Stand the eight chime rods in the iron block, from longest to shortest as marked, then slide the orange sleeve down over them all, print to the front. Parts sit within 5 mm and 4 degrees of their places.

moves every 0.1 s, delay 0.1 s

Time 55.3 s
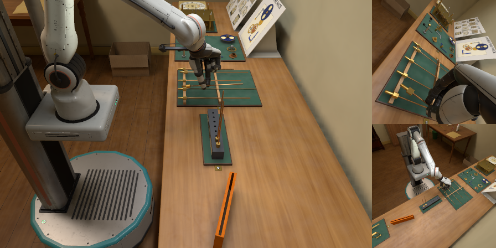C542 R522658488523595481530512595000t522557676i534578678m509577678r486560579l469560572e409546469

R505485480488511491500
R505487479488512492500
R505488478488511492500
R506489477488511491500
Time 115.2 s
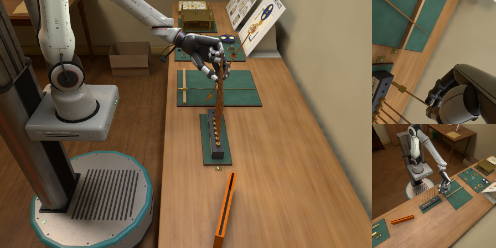C542 R533639466537524410590515541000t521556676i534576678m509577677r486560579l469560572e408547475

R497507482489510487500
R496508485489510488500
R496508489490509489500
R497506493492507492500
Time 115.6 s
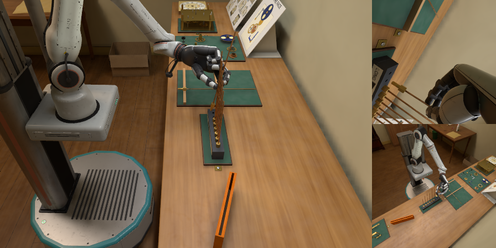C542 R531641459526504404596503526000t521556676i534576678m509577677r486560579l469560572e423551483

R497504495495505495500
R497503497497503497500
hold
hold
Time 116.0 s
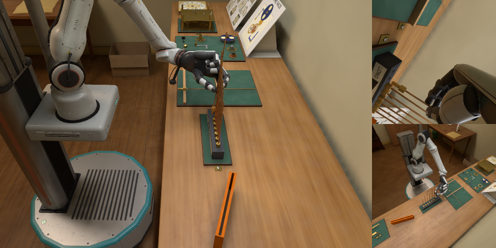C542 R530642458523500403597500523000t521556676i534576678m509577677r486560579l469560572e428554486

hold
hold
R499501499500500499500
R499503499500500497500
R500504499499500497500
